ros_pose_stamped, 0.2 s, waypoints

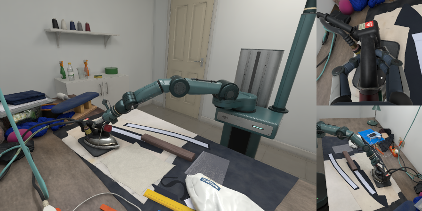R 640 -499 95, 46 -62 -63, -89 -34 -31, 22, tips 0 -21 121, 10 18 124, -10 12 124. Camera 967 199 485, -70 -62 -36, -67 74 3
pose: {position: {x: 0.6402, y: -0.4990, z: 0.0954}, orientation: {x: 0.707, y: -0.564, z: 0.413, w: 0.109}}
gripper: {position: 0.0217}
thumb: {thumb_x: 0.0000, thumb_y: -0.0215, thumb_z: 0.1207}
index: {index_x: 0.0097, index_y: 0.0176, index_z: 0.1242}
middle: {middle_x: -0.0097, middle_y: 0.0116, middle_z: 0.1239}

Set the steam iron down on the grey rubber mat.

pose: {position: {x: 0.6391, y: -0.4969, z: 0.0902}, orientation: {x: 0.710, y: -0.561, z: 0.412, w: 0.108}}
gripper: {position: 0.0065}
thumb: {thumb_x: 0.0000, thumb_y: 0.0072, thumb_z: 0.1061}
index: {index_x: 0.0097, index_y: -0.0131, index_z: 0.1099}
middle: {middle_x: -0.0097, middle_y: -0.0137, middle_z: 0.1093}
